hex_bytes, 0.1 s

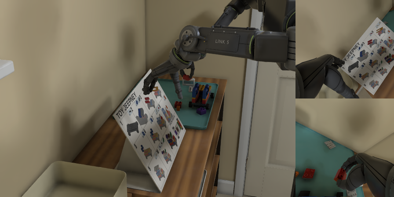R 177 651 1700, 0 100 0, -73 0 69, 27, tips 13 19 104, 20 59 106, 5 59 105, -8 34 48, -18 35 43. L 44 451 1037, 0 100 0, 88 0 -48, 81, tips 13 10 103, 18 -89 104, 3 -90 105, -11 -90 102, -24 -88 86. Base. Camera 1570, 0 41 91, 100 1 0

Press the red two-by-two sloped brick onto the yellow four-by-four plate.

74879481A7FC7FC717D8B800800800800800800800800800800800800800800800800800800800800800000800800800800800800800800800800800800800800800800800800
